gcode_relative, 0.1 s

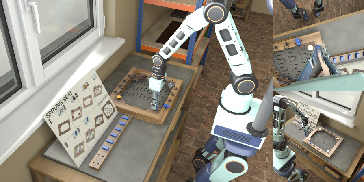R 414 37 129, 0 1 -100, -1 100 1, 15. Base. Camera 115 1137 1070, 28 -75 -60, -92 -38 5

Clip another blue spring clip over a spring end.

G91 G1 X-6.8 Y-23.8 Z0.0 A0.0 B0.0 C0.0 S8.0
